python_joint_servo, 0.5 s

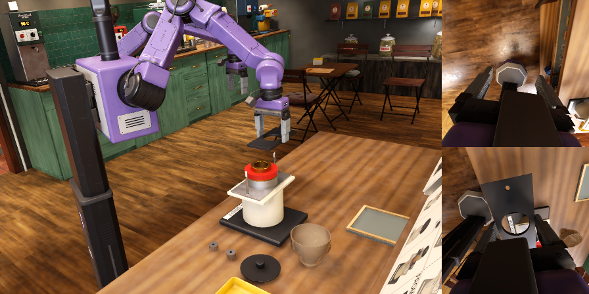R joints 148 -10 -44 117 54 -59 -67, 387 -449 221, 1 0 -100, 34 -94 0, 79. L joints 130 -7 29 64 5 -82 55, 586 36 253, 0 0 -100, 0 -100 0, 94. Torso joints 774. Base. Camera -286 -1295 633, 46 80 -38, 85 -52 -8
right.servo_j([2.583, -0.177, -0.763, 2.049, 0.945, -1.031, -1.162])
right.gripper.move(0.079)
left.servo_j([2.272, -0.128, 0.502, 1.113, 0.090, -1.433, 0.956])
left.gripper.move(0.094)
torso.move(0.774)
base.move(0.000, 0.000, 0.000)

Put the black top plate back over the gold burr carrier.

right.servo_j([2.673, -0.002, -1.039, 2.126, 0.817, -0.987, -1.459])
right.gripper.move(0.069)
left.servo_j([2.275, -0.127, 0.502, 1.118, 0.089, -1.430, 0.955])
